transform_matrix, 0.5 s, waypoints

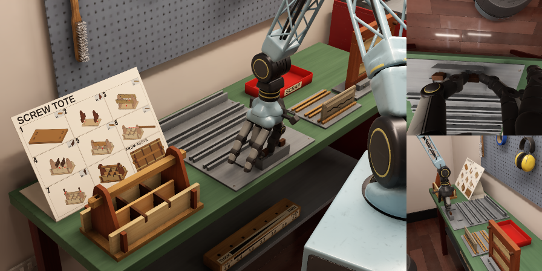R 520 -378 47, 0 1 -100, 25 97 1, 19, tips 0 -23 175, 30 115 165, 0 19 177, -30 115 165. Camera -74 1000 1043, 43 -73 -54, -86 -50 0
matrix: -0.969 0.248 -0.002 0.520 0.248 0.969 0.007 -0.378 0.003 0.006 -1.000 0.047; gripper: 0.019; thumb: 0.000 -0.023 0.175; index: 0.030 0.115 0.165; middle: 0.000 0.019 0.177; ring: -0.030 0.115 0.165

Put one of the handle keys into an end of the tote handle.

matrix: -0.969 0.248 -0.002 0.521 0.248 0.969 0.007 -0.377 0.003 0.006 -1.000 0.109; gripper: 0.005; thumb: 0.000 -0.001 0.165; index: 0.030 0.099 0.175; middle: 0.000 -0.016 0.159; ring: -0.030 0.100 0.175
